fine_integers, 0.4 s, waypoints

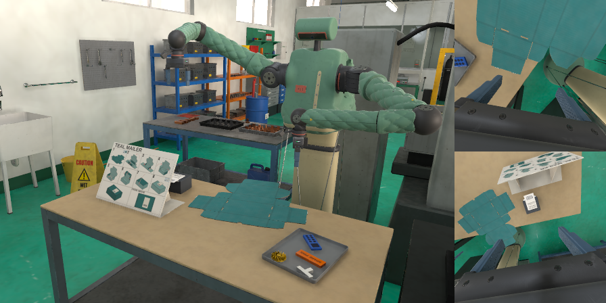R 636 -526 577, 0 0 -100, 0 -100 0, 110. L 505 75 239, 0 0 -100, -94 -35 0, 110. Base. Camera 2020 574 745, -83 -48 -29, -51 86 2
63634,-52588,57668,-31404,2,23,11000,50454,7527,23942,-25771,17961,-77,11000,0,0,0

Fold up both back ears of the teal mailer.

63095,-53362,57485,-31414,-2,13,11000,50531,7486,23855,-25770,17961,-75,11000,34,20,1
